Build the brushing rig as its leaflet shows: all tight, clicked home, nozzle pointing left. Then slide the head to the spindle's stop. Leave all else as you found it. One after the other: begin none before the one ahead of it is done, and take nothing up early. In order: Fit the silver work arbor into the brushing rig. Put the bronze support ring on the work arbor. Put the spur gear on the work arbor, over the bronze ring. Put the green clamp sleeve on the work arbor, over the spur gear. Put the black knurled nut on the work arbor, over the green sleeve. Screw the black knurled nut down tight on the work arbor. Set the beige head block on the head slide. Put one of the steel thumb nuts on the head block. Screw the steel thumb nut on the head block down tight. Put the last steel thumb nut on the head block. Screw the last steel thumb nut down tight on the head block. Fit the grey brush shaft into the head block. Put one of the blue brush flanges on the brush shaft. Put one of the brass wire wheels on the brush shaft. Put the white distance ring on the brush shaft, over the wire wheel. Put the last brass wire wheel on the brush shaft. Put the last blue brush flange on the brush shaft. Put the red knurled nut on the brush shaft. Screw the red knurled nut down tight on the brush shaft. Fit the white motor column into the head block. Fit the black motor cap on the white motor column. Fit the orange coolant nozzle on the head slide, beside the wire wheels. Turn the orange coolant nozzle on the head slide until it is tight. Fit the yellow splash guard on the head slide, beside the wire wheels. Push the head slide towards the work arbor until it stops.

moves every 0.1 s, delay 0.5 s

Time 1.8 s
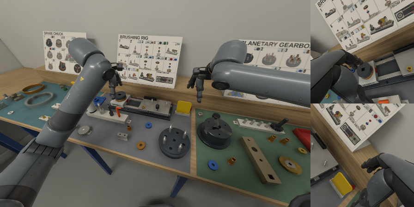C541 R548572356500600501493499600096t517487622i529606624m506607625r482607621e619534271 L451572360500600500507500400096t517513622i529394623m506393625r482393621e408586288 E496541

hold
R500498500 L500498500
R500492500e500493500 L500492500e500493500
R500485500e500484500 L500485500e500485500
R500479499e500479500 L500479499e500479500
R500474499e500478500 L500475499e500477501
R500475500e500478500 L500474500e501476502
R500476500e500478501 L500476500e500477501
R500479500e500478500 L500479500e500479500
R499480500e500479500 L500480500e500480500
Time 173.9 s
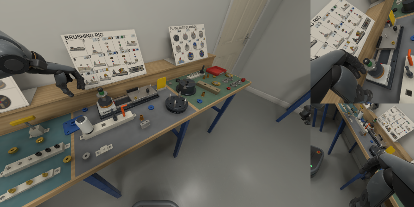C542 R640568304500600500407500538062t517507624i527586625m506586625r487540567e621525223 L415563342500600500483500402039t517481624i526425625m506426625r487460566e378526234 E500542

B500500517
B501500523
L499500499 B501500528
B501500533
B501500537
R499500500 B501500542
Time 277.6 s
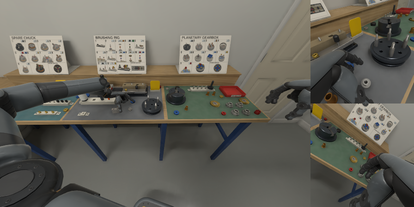C542 R611563317500600500509500600062t517507624i527586625m506586625r487540567e620526203 L450623381541587472453494412071t517513622i529395624m506456575r487460567e392545296 E515542

Lt500489486i499509490
Lt500490490i500503496
Lt500496496i500503499
Lt500497499
hold
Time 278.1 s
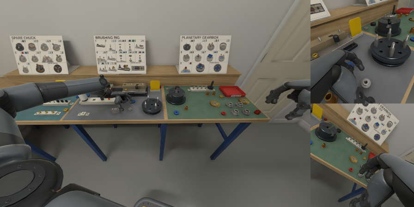C542 R611563317500600500509500600062t517507624i527586625m506586625r487540567e620526203 L450623381541587472453494412039t517493620i527420615m506456575r487460567e392545296 E515542

Lt501495499i500504499m500500498r500499498
Lt500499500i500501500m500500501r500499500
Li500499501m500500501r500500501
Li500498501m500500501
L502503501
L506510503500502500500
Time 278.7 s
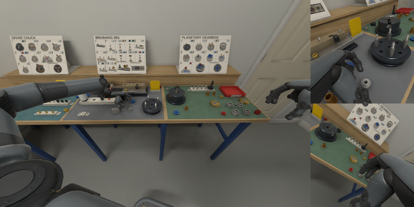C542 R611563317500600500509500600062t517507624i527586625m506586625r487540567e620526203 L450623381541587472453494412024t517482608i526426609m506456575r487460567e392545296 E515542

L508515504
L508515504500502500500e508507511
L506512503
L503509502
L500508500
L500507500
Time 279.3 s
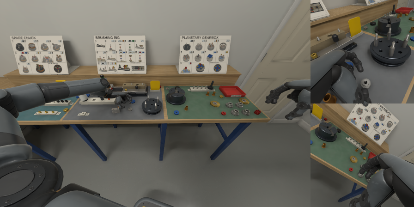C542 R611563317500600500509500600062t517507624i527586625m506586625r487540567e620526203 L451625381541587471452494412023t517481608i526426609m506456575r487460567e393547298 E515542

L501508500
L501508500
L500508500
L499508500
L500506500
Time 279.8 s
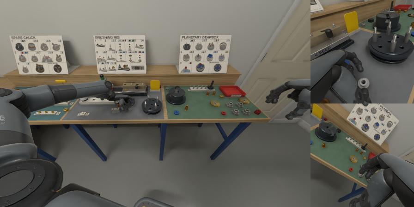C542 R611563317500600500509500600062t517507624i527586625m506586625r487540567e620526203 L454631382540587471451494413023t517481608i526426609m506456575r487460567e395550301 E515542

hold
hold
hold
L500501499
L500500499t500497500i500503500
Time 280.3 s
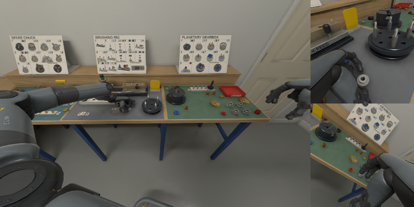C542 R611563317500600500509500600062t517507624i527586625m506586625r487540567e620526203 L454635382541587471451494413023t517481608i526426609m506456575r487460567e396552302 E515542

Lt500495500i500505500
L500500500500501500500i500505500
Li500505500
Li500505500
Lt500498500i500505500
Lt500498500i500505500
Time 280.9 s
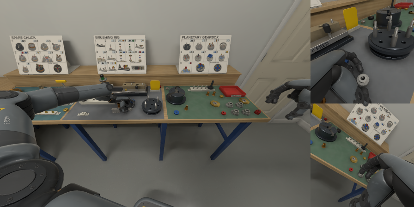C542 R611563317500600500509500600062t517507624i527586625m506586625r487540567e620526203 L454635382540587471451494413021t518480608i526428609m506456575r487460567e396552302 E515542

Lt500499500i500502499r500500499
Lt500495498i500505497m500500497r500500497
Lt500491497i499509495
Lt500494498i499507497m500500497r500500497
Lt501493498i499509497m500500497r500500497
Lt501495498i499507497m500500497r500500497
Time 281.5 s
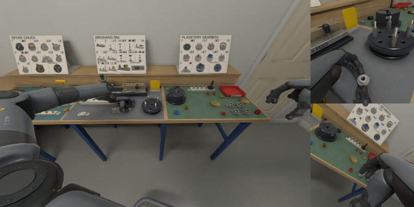C542 R611563317500600500509500600062t517507624i527586625m506586625r487540567e620526203 L454635383540587471450494414013t518476608i526435610m506456575r487460567e396552302 E515542

Lt501496499i500506498m500500497r500500497
Lm500500497r500500497
Lm500500497
Lm500500497r500499497
hold
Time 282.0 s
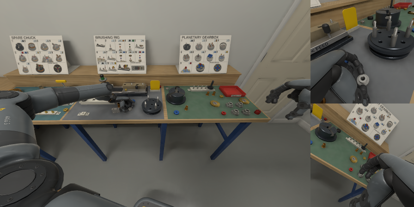C542 R611563317500600500509500600062t517507624i527586625m506586625r487540567e620526203 L454635383540587470450494414012t517474607i526436609m506456572r487460564e396552302 E515542

Lm500500497
Lm500499498r500499499
L500498500
L500495500
L500492500
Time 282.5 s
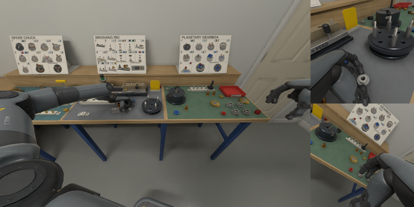C542 R611563317500600500509500600062t517507624i527586625m506586625r487540567e620526203 L454635383540587470450494414011t517474608i526436610m506456566r487459558e396552302 E515542

L500490500
L500489500
L500488500
L500492500
hold
hold
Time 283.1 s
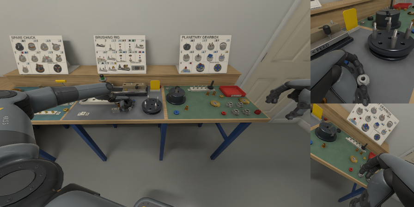C542 R611563317500600500509500600062t517507624i527586625m506586625r487540567e620526203 L454634382540587470450494414012t517474608i526436610m506455564r487458557e396551301 E515542

L501498499504500506500
L502495498509501512500
L503492497511501514500i499507497r500499500
L503493497512501515500
L503494497512501515500t501495498i499508496e498485495
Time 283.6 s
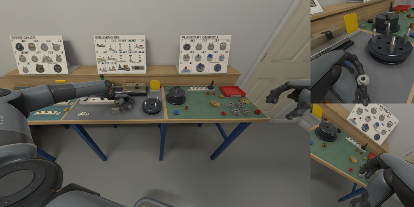C542 R611563317500600500509500600062t517507624i527586625m506586625r487540567e620526203 L454629382540587470450494414012t517474608i526436610m506455564r487458557e395549300 E515542

L503494498512501514500t501494498i499509496e498488495
L503494498512502514500t501496498i499507497
L503495497512502515500
L504495498512501515500
L503495498512501515500
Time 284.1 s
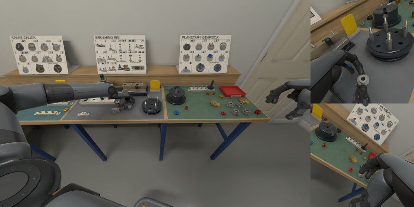C542 R611563317500600500509500600062t517507624i527586625m506586625r487540567e620526203 L454627382522596483450496414012t517474608i526436610m506455564r486457557e393543298 E515542

L503496498512502515500
L503496498512502515500
L503497498512501514500
L503498498512501514500
L503499498512502515500
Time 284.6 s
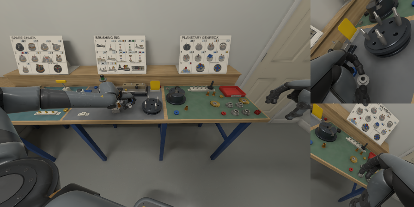C542 R611563317500600500509500600062t517507624i527586625m506586625r487540567e620526203 L455625381495600504448501415012t517474608i526436609m506455564r486457557e392540295 E515542

L503500498512502515500
L502501498512501515500
L502501498511501515500
L502502497511501515500
L502502498512502515500
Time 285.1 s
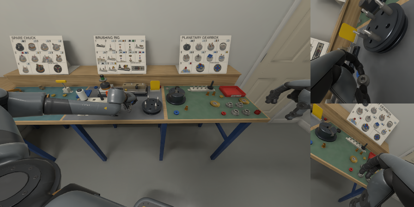C542 R611563317500600500509500600062t517507624i527586625m506586625r487540567e620526203 L456623381469591526445505417012t517474608i526436609m506455564r486457557e392544296 E515542

L502502498512502515500e510510511
L502502498511501515500
L502502499511501515500t502495498
L501504499511501515500t502496498
L501503499512501514500
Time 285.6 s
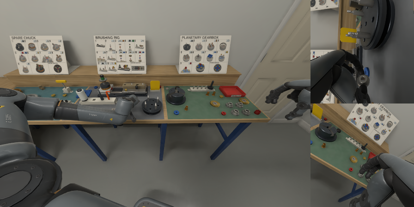C542 R611563317500600500509500600062t517507624i527586625m506586625r487540567e620526203 L456623381447572545441506420012t517474608i526436609m506455564r486457557e395549301 E515542

L501503498512501514500t501496498
L501503499511501515500e514512510
L500505499511501515500
L501507500508501510500t500495498
L500510500504501505500t500496498
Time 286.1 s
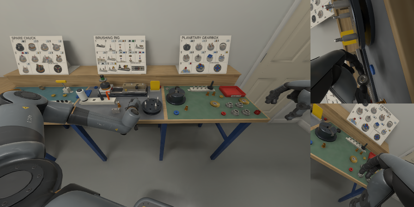C542 R611564317500600500509500600062t517507624i527586625m506586625r487540567e620526203 L457623380432543559437506423012t518474608i526436609m506455564r486457557e401556306 E515542

L499511500
L499512500
L500507500500500500500
hold
L499500500
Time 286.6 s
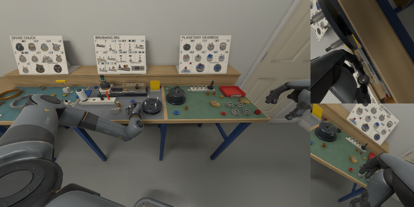C542 R611563317500600500509500600062t517507624i527586625m506586625r487540567e620526203 L457624380427513567433505426012t518474608i526436609m506455564r486457557e407563311 E515542

hold
L500500500
hold
L500501500
L500503500
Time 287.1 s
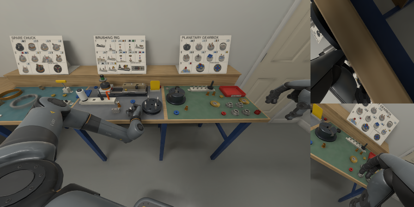C542 R611563317500600500509500600062t517507624i527586625m506586625r487540567e620526203 L457628380427511567433505426012t517474608i526436609m506455564r486457557e409566311 E515542

L500504500
L500505500
L500504500
hold
hold
hold
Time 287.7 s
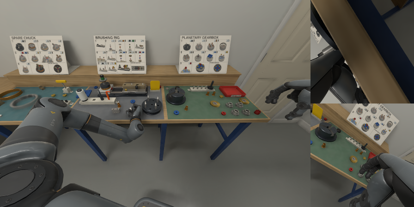C542 R611563317500600500509500600062t517507624i527586625m506586625r487540567e620526203 L457629380427511567433505426012t517474608i526436609m506455564r486457557e409567311 E515542

L500501500
L500502500
hold
L500501500
hold
Lt502495498
Lt502496498i500506497
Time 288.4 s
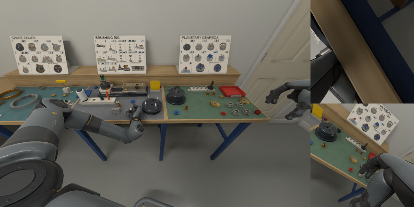C542 R611563317500600500509500600062t517507624i527586625m506586625r487540567e620526203 L457631380427511567433505426012t517474608i526436609m506455564r486457557e410568311 E515542

Lt501499499i500502499
L500500500t500501500i500499500
Lt500502500i500499500
Lt500501500
Lt500501500
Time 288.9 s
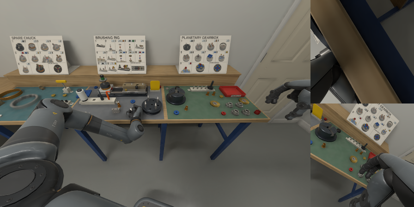C542 R611563317500600500509500600062t517507624i527586625m506586625r487540567e620526203 L457631381427511567433505426012t517474608i526436609m506455564r486457557e410568312 E515542

L501500500500500501500t500504500i500496500
Lt500509501i501490499m500501505r500502504
L500500499500500500500t501508500i501492499m500500506r500501505
L500499499t500502500m500500506r500501505
Li500500501m500500506r500501505
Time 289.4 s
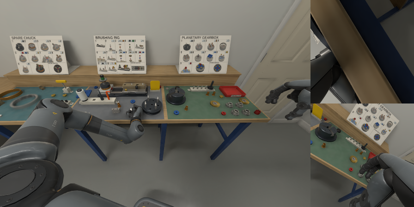C542 R611563317500600500509500600062t517507624i527586625m506586625r487540567e620526203 L457631380427511567433505426014t517475608i526434610m506455564r486457557e410568311 E515542

Li500501500m500501505r500501505
Lt500499500
Lm500500502
hold
hold
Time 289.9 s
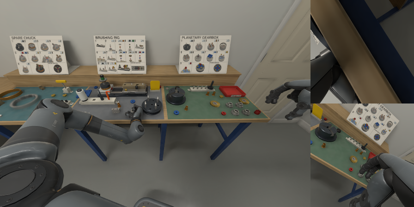C542 R611563317500600500509500600062t517507624i527586625m506586625r487540567e620526203 L457631380427511567433505426026t517483608i526426609m506456569r487458561e410568311 E515542

L501495499
L501489499
L500484500e496489500
L500481500e496487500
L500478498e494488498
L501478496499499498500e491487496
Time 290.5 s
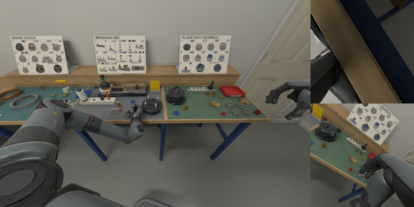C542 R611563317500600500509500600062t517507624i527586625m506586625r487540567e620526203 L457631380427511567433505426023t517481608i526427609m506456575r487459566e410568311 E515542

L500482496496498493500e491488495
L500488497493497488500e490487494
L500492497491497485500
L500492497490497485500
L500492496490497485500
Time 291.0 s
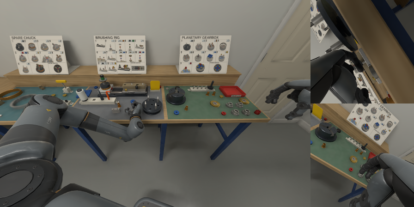C542 R611563317500600500509500600062t517507624i527586625m506586625r487540567e620526203 L458622380427511567433505426023t517481608i526427609m506456575r487459566e407563311 E515542

L500492496490496485500
L500493496490496484500
L499493496490497484500
L499494496490497485500
L499495496490497485500
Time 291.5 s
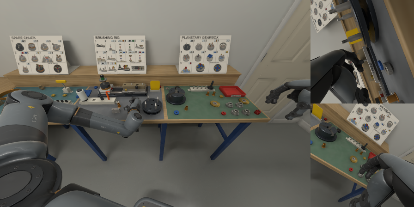C542 R611563317500600500509500600062t517507624i527586625m506586625r487540567e620526203 L458617378428535561438508422023t517481608i526427609m506456575r487459566e402556307 E515542

L499496497490497485500
L499497498491496485500
L499498499491496485500e495487491
L498500500490497484500
L497500501490497484500
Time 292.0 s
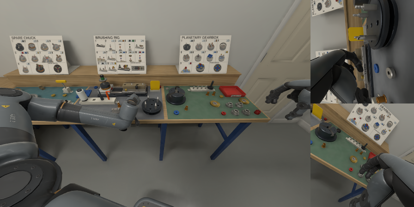C542 R611563317500600500509500600062t517507624i527586625m506586625r487540567e620526203 L458614375439564547446510416023t517481608i526427609m506456575r487459566e396549301 E515542

L497500501490497485500
L498500501490497485500
L498501501490497485500
L498502500490496485500
L498502501490496485500
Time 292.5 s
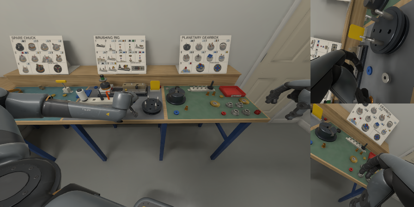C542 R611563317500600500509500600062t517507624i527586625m506586625r487540567e620526203 L458614374458586530454509412023t517481608i526427609m506456575r487459566e392543296 E515542

L498502502492497486500
L498502501493498488500
L498501500496498493500
hold
L500500500500500500500
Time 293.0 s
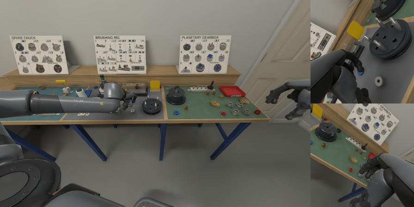C542 R611563317500600500509500600062t517507624i527586625m506586625r487540567e620526203 L458615373484598510462503408023t517481608i526427609m506456575r487459566e389539291 E515542

hold
hold
L500500500
Lt500502503i500496505m500500504
Lt500510511i501486513m500495522
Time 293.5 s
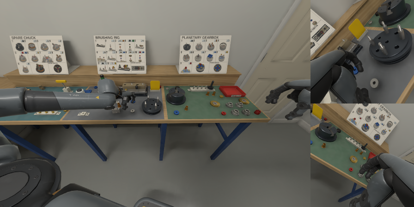C542 R611563317500600500509500600062t517507624i527586625m506586625r487540567e620526203 L458615373500600500466500406023t517481608i526427609m506456575r487459566e388538289 E515542

Lt500522515i502475515m500471543
Lt500526510i502474508m500448542
Lt500521503m500448525
Lm500463507
Lt500505499i500498499m500482500
Li500499500
Lt500498501i499507502m500503500
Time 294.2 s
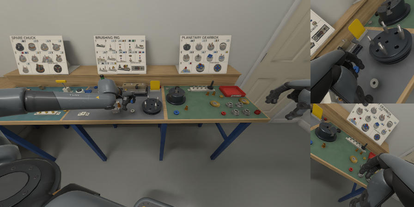C542 R611563317500600500509500600062t517507624i527586625m506586625r487540567e620526203 L458615373500600500466500406044t517491619i528411622m506451599r487459566e388538289 E515542

L501500497t500492501i499513501m500511500
L501500495t500488502i499515501m500512500
Lt500487501i499510500m500512500
Li499510500m500512500
Li499511500m500512500
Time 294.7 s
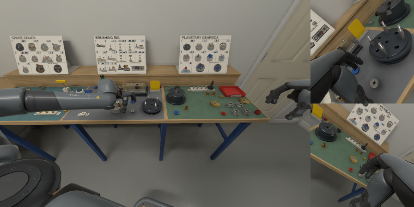C542 R611563317500600500509500600062t517507624i527586625m506586625r487540567e620526203 L458615373500600500466500406096t516513622i529394623m506393624r487459566e388538289 E515542

Lt500496499i499510500m500512500
Lt500491500i499510500m500512500
Lt500490500i500505500m500505500
Lt500491500i500504500m500504500
Lt500491500m500502500
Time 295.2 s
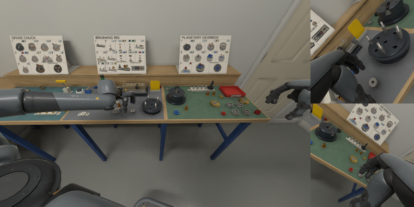C542 R611563317500600500509500600062t517507624i527586625m506586625r487540567e620526203 L458615372500600500466500406067t517497625i527414625m506412625r487459566e388538288 E515542

Lt500497499i500504499m500505499
L500501500i500500499m500501500
L501502501t500499500i500500499
L501504502t501488498i500504499m500504499r500500499
L501504502t500498500i500499500m500499500r500501500
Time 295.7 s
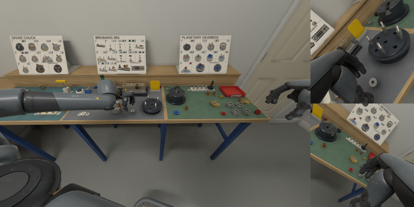C542 R611563317500600500509500600062t517507624i527586625m506586625r487540567e620526203 L458615372500600500466500406045t517486624i526425625m506424625r487459566e388538288 E515542

L502508504t500500501i500498501
L504515508t500504501r500500501
L505522509
L504526507
L503523505500500500500
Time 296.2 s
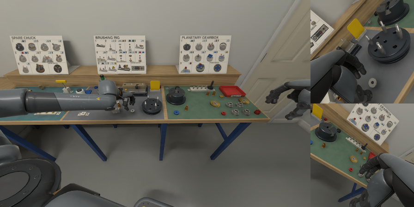C542 R611563317500600500509500600062t517507624i527586625m506586625r487540567e620526203 L458617373500600500466500406032t517478623i526429624m506429624r487459566e388539289 E515542

L501517502
L500511500
L500510499
L500508500
hold
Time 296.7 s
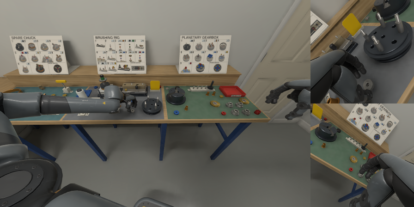C542 R611563317500600500509500600062t517507624i527586625m506586625r487540567e620526203 L460627376500600500466500406038t517481624i526426625m506426624r487460567e391544294 E515542

Lt500499500
hold
hold
L499502500
L499500500t500497500i500503500m500502500
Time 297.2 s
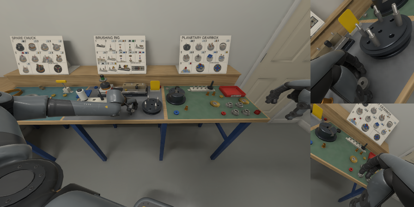C542 R611563317500600500509500600062t517507624i527586625m506586625r487540567e620526203 L461631377500600500466500406039t517481624i526426625m506426624r487460567e392547297 E515542

Lt500492500i499509500m500508500
Lt500488500i499512500m500512500
Lt500495499i500502499m500502499
Lt501484496i499507498m500506498r500500497
Lt502476492i499511496m500510496
Lt502476492i499513496m500512496r500500497
Lt503478493i499513496r500500497
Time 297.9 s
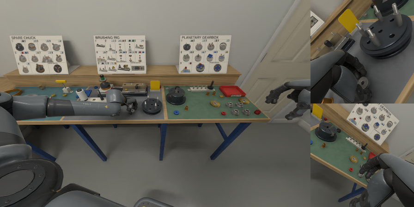C542 R611563317500600500509500600062t517507624i527586625m506586625r487540567e620526203 L460631377500600500466500406034t517479624i526429625m506428624r487460567e391547296 E515542

L500499500m500512496r500500497
L500495500r500500497
L500489500r500500497e499491498
L500483500
L501479499r500499497
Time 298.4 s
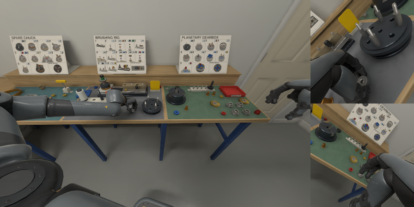C542 R611563317500600500509500600062t517507624i527586625m506586625r487540567e620526203 L460631377500600500466500406020t516470623i525434624m506434624r487460564e391547296 E515542

L500477499
L500477500
L500485500r500499499
hold
hold
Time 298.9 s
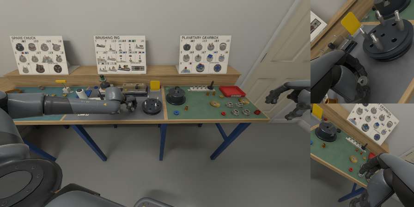C542 R611563317500600500509500600062t517507624i527586625m506586625r487540567e620526203 L460627377500600500466500406019t517471623i525435624m506435624r487459559e391545295 E515542

hold
hold
L498490499500496500500
L494479499500492500500
L491468498501489501500
L489462497501486501500
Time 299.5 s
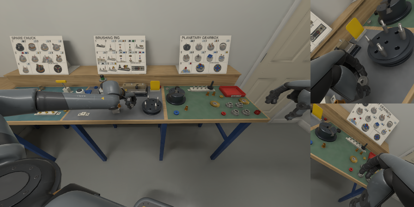C542 R611563317500600500509500600062t517507624i527586625m506586625r487540567e620526203 L460619376500600500466500406019t517471623i525435624m506435624r487458557e390541293 E515542

L489460497501484501500
L489462497500485501500
L491469498500488500500
L494478499500492500500
L497489500500496501500
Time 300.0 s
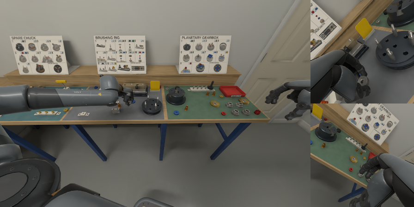C542 R611563317500600500509500600062t517507624i527586625m506586625r487540567e620526203 L458612376499600501475500403019t517471623i525435624m506435624r486458557e389538291 E515542

L499496500
hold
L500500500500500500500
B500500501
B503500508
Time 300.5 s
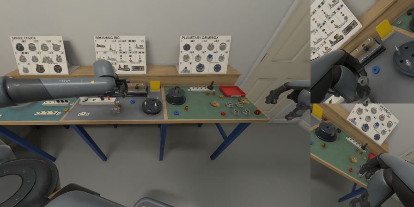C542 R611563317500600500509500600062t517507624i527586625m506586625r487540567e620526203 L453593375499600502500502400019t517471623i525435624m506435624r486458557e388533286 E515542

B508500521
L499500501 B514500537
R498501504 L498501502 B520501551
B524501563
L498501501 B527502571
B530502576
